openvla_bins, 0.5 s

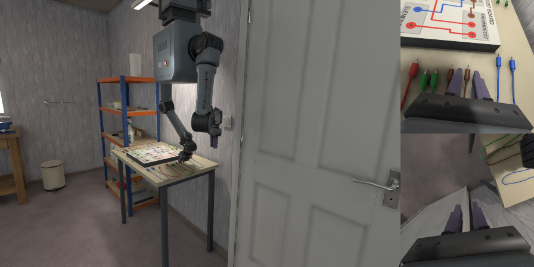R 89 82 1314, -2 98 20, -41 -19 89, 25. L -149 214 1588, -39 56 73, 84 -9 53, 26. Base. Camera 1355, 2 -98 -20

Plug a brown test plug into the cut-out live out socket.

128 128 128 128 128 128 69 128 131 129 129 126 128 0 128 128 128
